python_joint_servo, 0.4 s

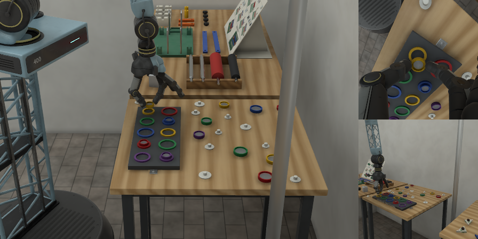R joints -24 35 2 137 -8 8 -23, 448 187 69, 1 0 -100, 56 83 1, 27, tips 0 -26 176, 30 116 164, 0 25 178, -30 115 164. Torso joints 618. Camera 1299 -1281 934, -39 78 -49, 90 44 0
arm.servo_j([-0.415, 0.602, 0.036, 2.392, -0.137, 0.142, -0.394])
arm.gripper.move(0.027)
arm.move_thumb(0.000, -0.026, 0.176)
arm.move_index(0.030, 0.116, 0.164)
arm.move_middle(0.000, 0.025, 0.178)
arm.move_ring(-0.030, 0.115, 0.164)
torso.move(0.618)

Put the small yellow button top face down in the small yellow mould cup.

arm.servo_j([-0.432, 0.635, 0.034, 2.396, -0.132, 0.109, -0.382])
arm.gripper.move(0.012)
arm.move_thumb(0.000, -0.023, 0.175)
arm.move_middle(0.000, 0.021, 0.177)
